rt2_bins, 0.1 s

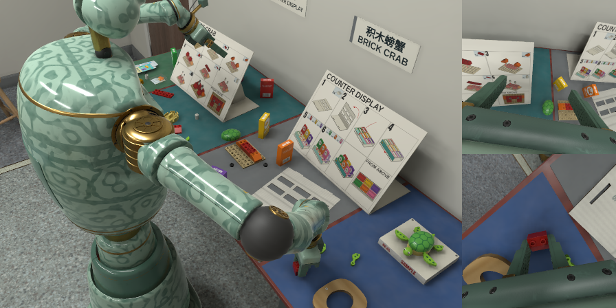R 354 -449 19, -1 0 -100, 40 92 0, 30. L 511 252 332, 70 -11 -71, -16 -99 0, 108. Base. Camera -123 -872 956, 39 64 -66, 85 -53 0

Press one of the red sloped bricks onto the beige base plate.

0 128 129 137 128 128 124 255 128 128 128 128 128 128 4 128 128 128
